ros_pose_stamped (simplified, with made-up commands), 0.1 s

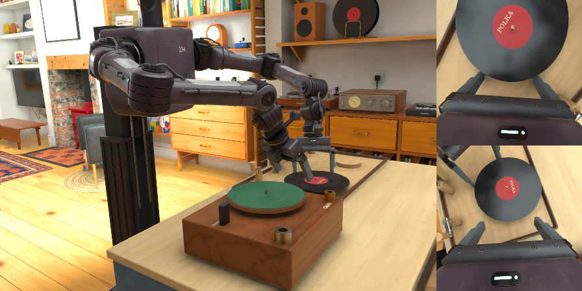R 519 28 842, 17 47 -87, 94 -34 0, 110. L 519 221 783, 9 -22 -97, -93 -37 0, 110. Base. Camera 904 -1000 1202, -51 82 -24, 85 52 -5
right_pose: {position: {x: 0.5190, y: 0.0275, z: 0.8417}, orientation: {x: -0.792, y: -0.553, z: -0.211, w: 0.147}}
right_gripper: {position: 0.1095}
left_pose: {position: {x: 0.5194, y: 0.2211, z: 0.7825}, orientation: {x: 0.821, y: -0.558, z: 0.101, w: 0.067}}
left_gripper: {position: 0.1100}
base: {forward: 0.0000, left: 0.0000, turn_left: 0.000}

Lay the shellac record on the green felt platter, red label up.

right_pose: {position: {x: 0.5189, y: 0.0276, z: 0.8417}, orientation: {x: -0.792, y: -0.553, z: -0.211, w: 0.147}}
left_pose: {position: {x: 0.5202, y: 0.2235, z: 0.7829}, orientation: {x: 0.820, y: -0.559, z: 0.102, w: 0.066}}
base: {forward: 0.0001, left: 0.0002, turn_left: 0.000}
